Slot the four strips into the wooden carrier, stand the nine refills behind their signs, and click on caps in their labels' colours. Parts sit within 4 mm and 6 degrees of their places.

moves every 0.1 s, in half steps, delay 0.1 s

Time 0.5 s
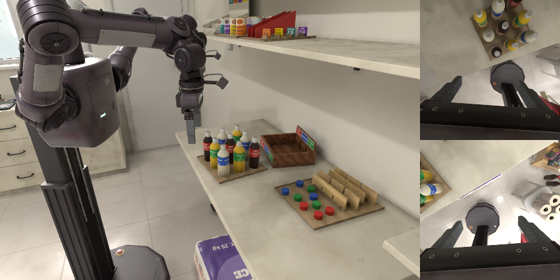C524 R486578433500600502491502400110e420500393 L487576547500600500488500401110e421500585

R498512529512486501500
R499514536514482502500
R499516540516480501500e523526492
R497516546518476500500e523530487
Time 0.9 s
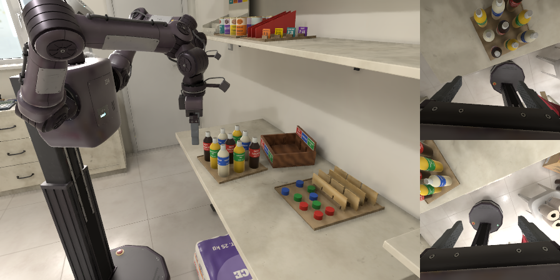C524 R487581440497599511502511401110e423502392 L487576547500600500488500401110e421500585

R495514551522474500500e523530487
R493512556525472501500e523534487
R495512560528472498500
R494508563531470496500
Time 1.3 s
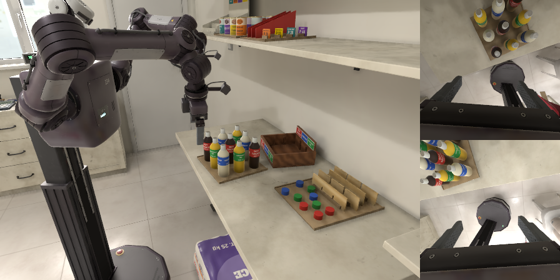C524 R486584452493596527522528407110e427509389 L487576547500600500488500401110e421500585

R491504566533468495500e524544484
R491498566535468494500e525552484
R493492565539470493500e520554482
R493486565541470489500e516552482
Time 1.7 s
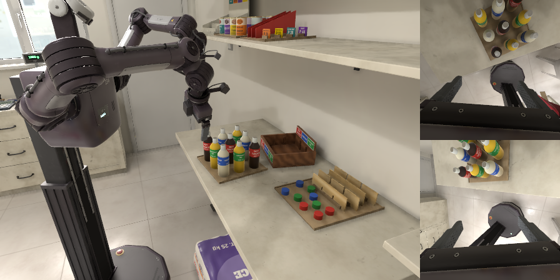C524 R485585469487585551547551428110e433521384 L487576547500600500488500401110e421500585

R493478561545472488500e515558480
R495470555548474484500e512564479
R501464548551476480500e508566479
R504458540551478476500e504568480
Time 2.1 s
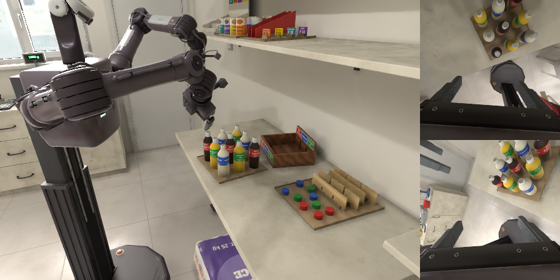C524 R485580480484567572564563456110e434531380 L487576547500600500488500401110e421500586

R509452529552482473500e500568480
R515450517549490472500e495570480
R523452511544500472500e492570484
R536460505538512473500e489566485
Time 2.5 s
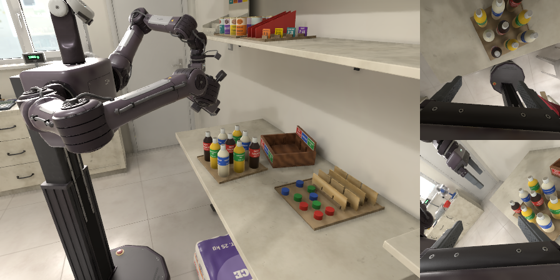C524 R489570486486540591581558487110e434546375 L487576547500600500488500401110e421500586

R548468499529526477500e488568488
R561476493520540486500e485568492
R572482479516548492500e481568493
R577484461515554495500e478570495
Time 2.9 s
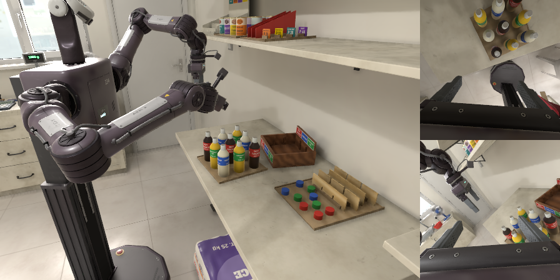C524 R501563485513522597585548478110e431560372 L487576547500600500488500401110e421500586

R581486442512558497500e474568497
R580492418511560499500e470564497
R577498397510562502500e463562496
R570506376509566505500e458558496
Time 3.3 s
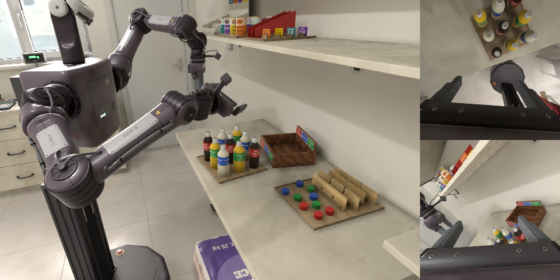C524 R519562470554513583569550448110e424575371 L487576547500600500488500401110e421500586

R558514357505568506500e454554495
R547522338504570509500e450552497
R531532322503572512500e448548498
R513548312501574515500e445544500
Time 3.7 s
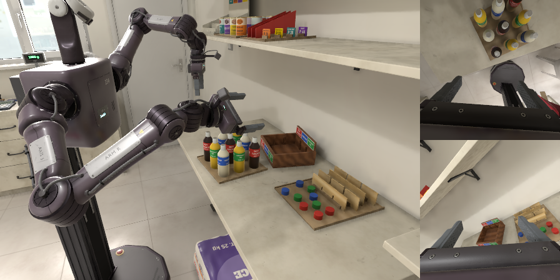C524 R531566436588515546531556423110e414587369 L487576547500600500488500401110e421500586

R495566316498576519500e447538501
R477586330497574521500e450532502
R458604350497572526500e452530505
R438616365498570529500e455526508
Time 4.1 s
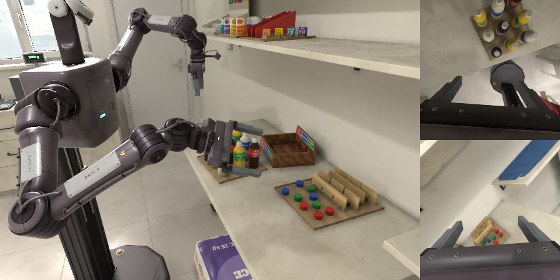C524 R529583397595530492476555420110e401595369 L486576547500600500488500401110e421500585

R417620382498566534500e457522507
R397618394497566537500e461518505
R378612405497566537500e458516504
R362604415498564538500e458512504
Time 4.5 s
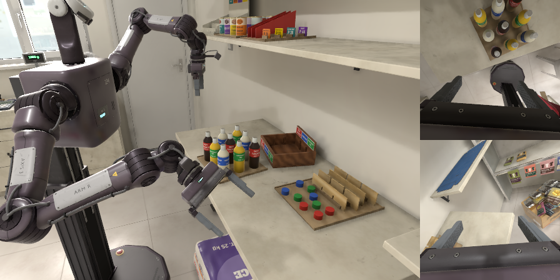C524 R509609371569551449428541444110e389600370 L487576547500600500488500401110e421500585

R350590421499564540500
R346564409500570538500
R366522384504572527500
R404482373505562511500
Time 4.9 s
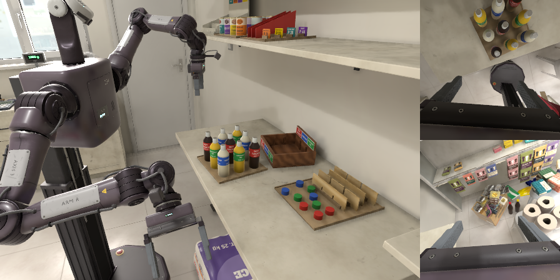C524 R476625351519564426402517489110e379602371 L486576547500600500488500401110e421500585

R435464376508550498500
R443460383510546493500
R436466393511542490500
R430476405511538490500
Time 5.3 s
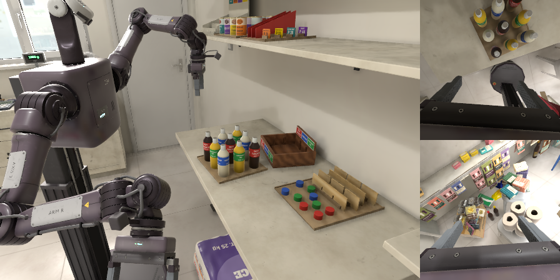C524 R460618323491569429405517528110e378605373 L487576547500600500488500401110e421500585

R425486416514536491500
R422494429515536490500
R420502438518534491500
R422508448518530491500
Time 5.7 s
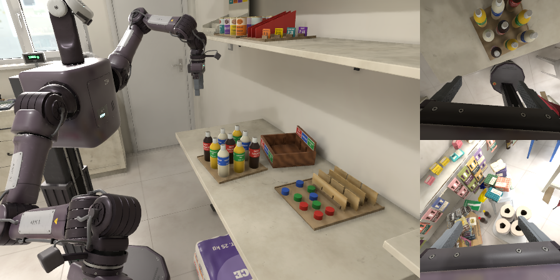C524 R443616305477578442418518555110e379606375 L486576547500600500488500401110e421500585

R426514460518526491500
R428518470517524490500
R430522478518524491500
R434524483518522491500
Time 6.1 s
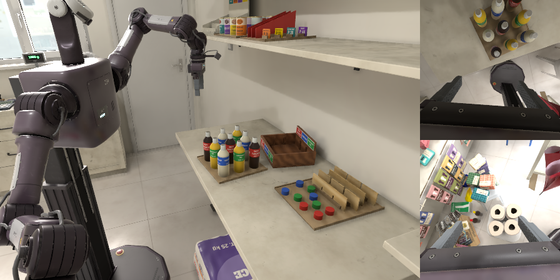C524 R426620297473587459433513573110e380608376 L487576547500600500488500401110e421500585

R441524488516520492500
R446524494514516493500
R453522498514514493500
R458520500513514494500
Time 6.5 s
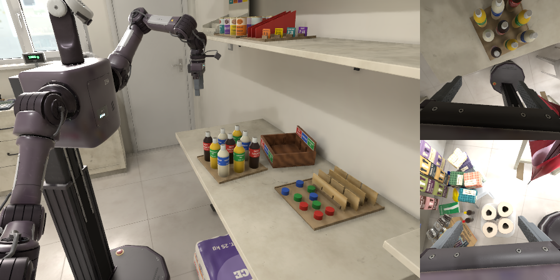C524 R413626294474593475444507583110e380609377 L487576546500600500488500401110e421500585

R463520502510512493500
R469518504510510493500
R474514506509508496500
R480510505507506497500
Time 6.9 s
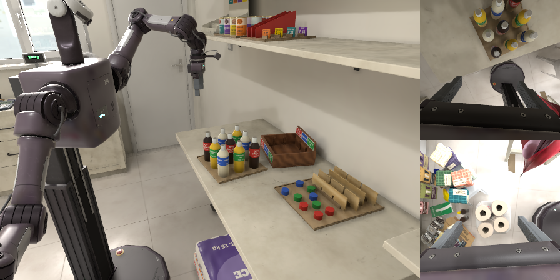C524 R406631294477596485452502588110e381610378 L486576547500600500488500401110e421500585

R484508503
R490504502502502499500
R495500503502502499500
hold
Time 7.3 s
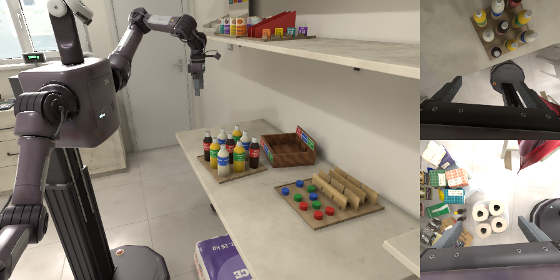C524 R403633295478597489454500589110e380610379 L486576547500600500488500401110e421500585

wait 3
R497498504
R495496504
hold
hold
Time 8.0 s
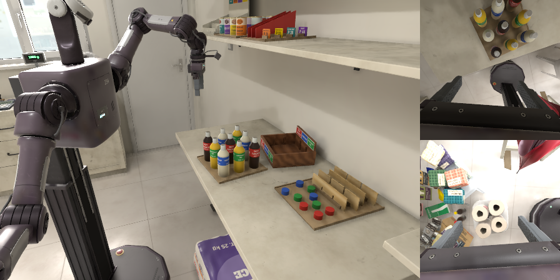C524 R403632295478597489455500589110e380610379 L487576547500600500488500401110e421500585

R499498503
hold
B500500501
B501499506
B502497513
B503496521
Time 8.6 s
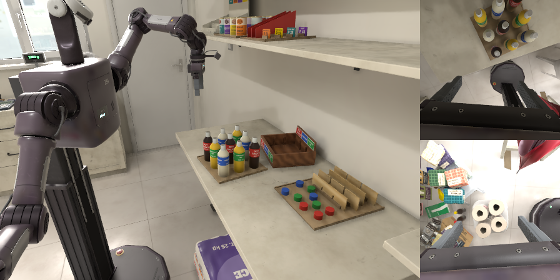C524 R404632295478597489454500589110e381610379 L486576547500600500489500401110e421500585

B504494528
B506493535
B507492541
B508491547
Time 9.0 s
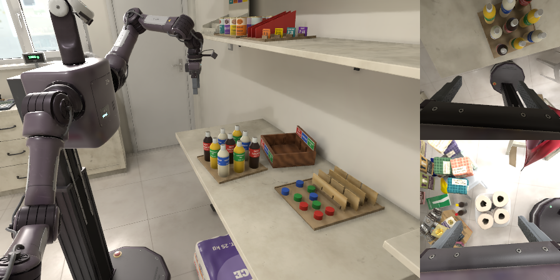C524 R422632296479597487447500585110e392610377 L482576554500600500497500400110e414500587

B508490553
B509489558
B510488563
B511486568
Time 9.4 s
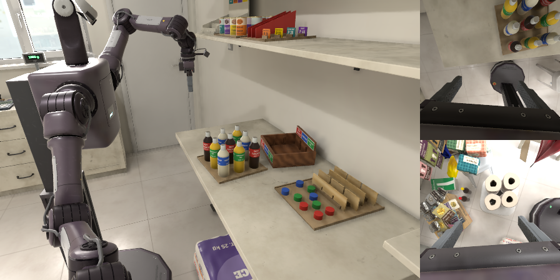C524 R455632302482597484434500575110e412610377 L473576566500600500513500401110e400500588

B512486572
B513486574
B513485577
B513485579
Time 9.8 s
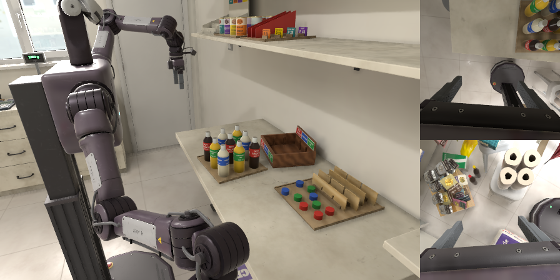C524 R498632318485597481419500559110e440610383 L458575580500600500534500406110e382500585

B513485581
B514484581
B514484582
B513485581
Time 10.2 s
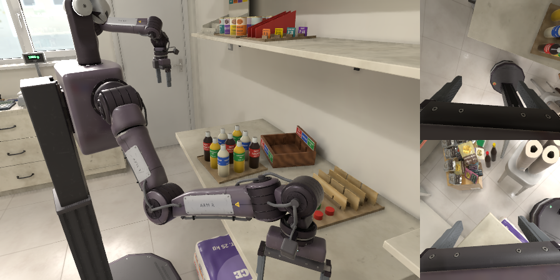C524 R541632348491597478407500537110e469610396 L437576592500600500557500418110e362500578

B513485580
B513485578
B513485576
B512486573
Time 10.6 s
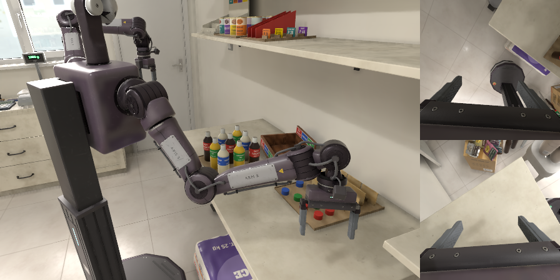C524 R575632387497597476401500513110e493610416 L414576598500600500575500434110e345500566

B511487568
B510488564
B510488560
B509489555
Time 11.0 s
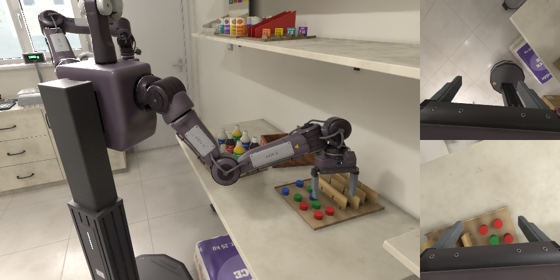C524 R596632427502597476400500491110e510610437 L394576599500600500588500452110e333500553

B508491549
B506492542
B505493536
B505494529
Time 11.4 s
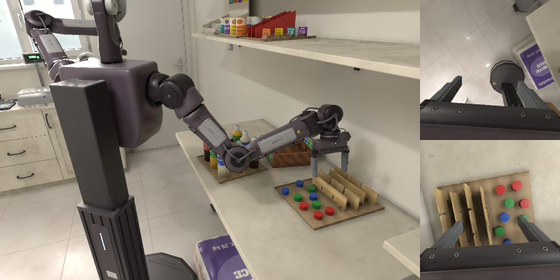C524 R605632458505597476403500476110e519610455 L379576596500600500594500466110e326500541

B504495522
B502497515
B501499508
hold
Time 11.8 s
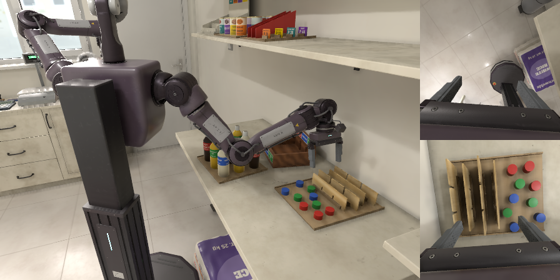C524 R608632473507597477405500469110e522610463 L373576594500600500596500473110e324500536

hold
hold
hold
hold
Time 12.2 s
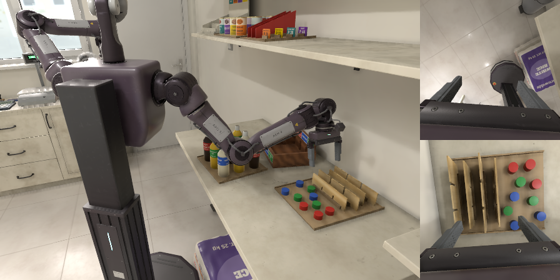C524 R608632474507597477405500469110e522610464 L372576594500600500596500473110e324500536

hold
hold
hold
R516504497500500500460
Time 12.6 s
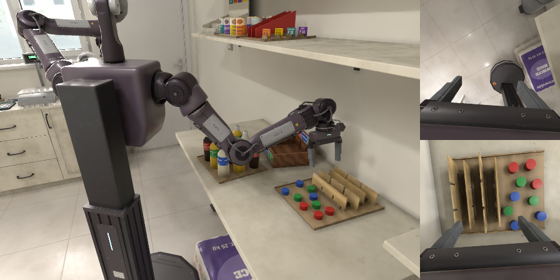C524 R608632474507597477405500469110e522610464 L372576594500600500596500473110e324500536

R538510495500500500460
R562516495501500497460
R577522494
R579524494
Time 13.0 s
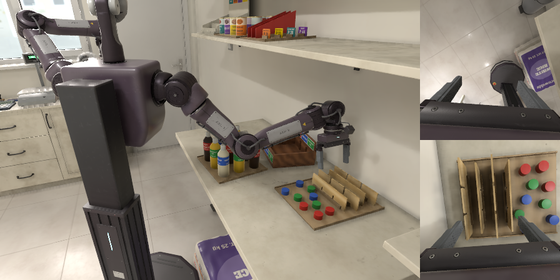C524 R619636473507597477405500469105e527605466 L372576594500600500596500473110e324500536

R573520494499500498460
R553512495499500498460
R533506495502500499460
R514502498502500499470
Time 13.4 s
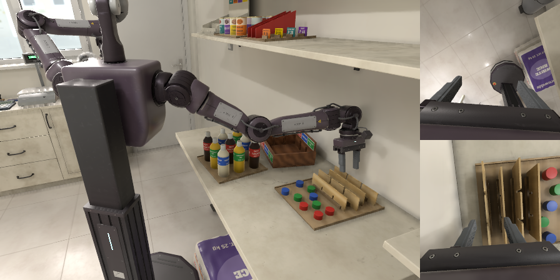C524 R633640472507597477405499469047e538591472 L372576594500600500596500473110e324500536

hold
hold
R496498497
hold
hold
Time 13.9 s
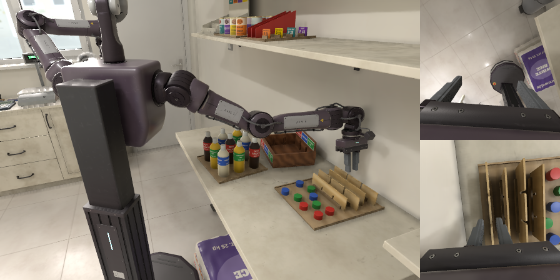C524 R634640472507597477405500469024e540588472 L372576594500600500596500473110e324500536

R495520498
R495542498
R496546500
R497534499
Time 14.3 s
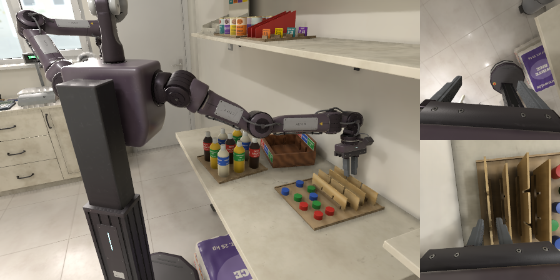C524 R634647472507597477405500469024e540588473 L372576594500600500596500473110e324500536

R497518499
hold
hold
R495496498499500498476
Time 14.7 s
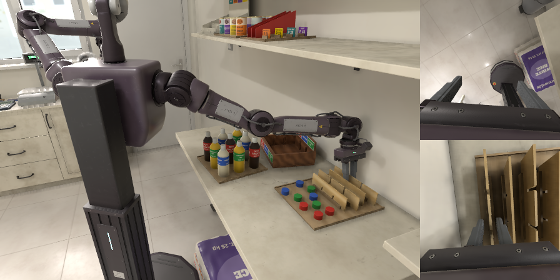C524 R634650472507597477405500469024e541587474 L372576594500600500596500473110e324500536

hold
hold
hold
hold
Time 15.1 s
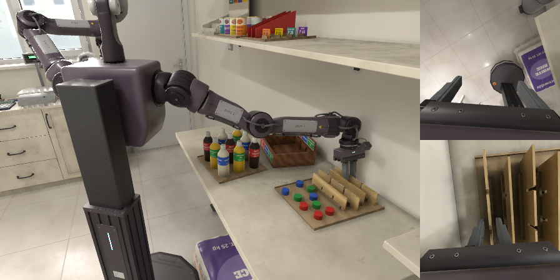C524 R634651472508597477405500469007e540588474 L372576594500600500596500473110e324500536

hold
hold
hold
R497472499
R494448501
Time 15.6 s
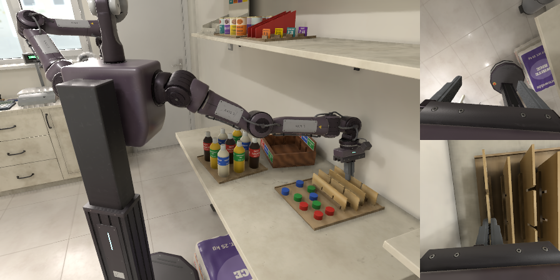C524 R634651472508597477405500469003e540588474 L372576594500600500596500473110e324500536

R487440510
R476442525500502500500
R462448547501504497500
R452456567501506493500
